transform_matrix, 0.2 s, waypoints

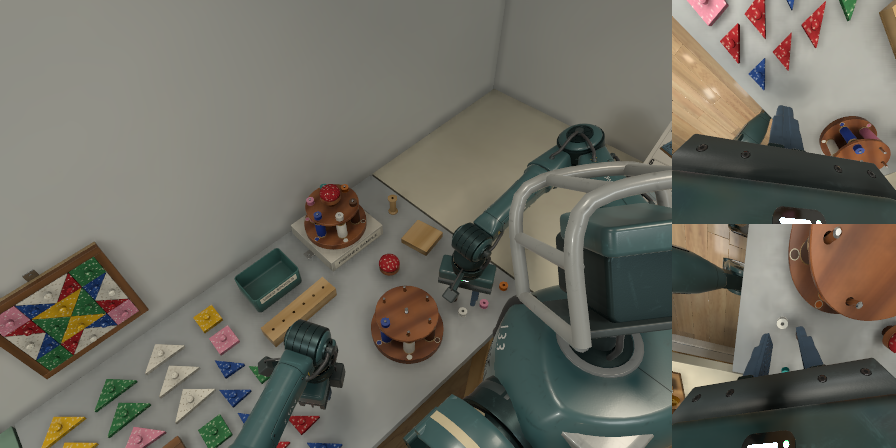R 321 -122 78, 1 0 -100, 86 50 1, 34. L 330 261 160, 0 1 -100, 63 -78 -1, 0. Base. Camera -31 387 1089, 55 -33 -77, -63 -77 -12
right matrix: -0.504 0.864 0.006 0.321 0.864 0.504 0.002 -0.122 -0.001 0.006 -1.000 0.078; gripper: 0.034
left matrix: 0.778 0.628 -0.002 0.330 0.628 -0.778 0.011 0.261 0.005 -0.009 -1.000 0.160; gripper: 0.000
base: 0.000 0.000 0.000

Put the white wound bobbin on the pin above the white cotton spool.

right matrix: -0.496 0.868 0.001 0.319 0.868 0.496 -0.003 -0.126 -0.004 -0.001 -1.000 0.037
left matrix: 0.781 0.624 -0.007 0.330 0.624 -0.781 0.007 0.262 -0.002 -0.010 -1.000 0.161
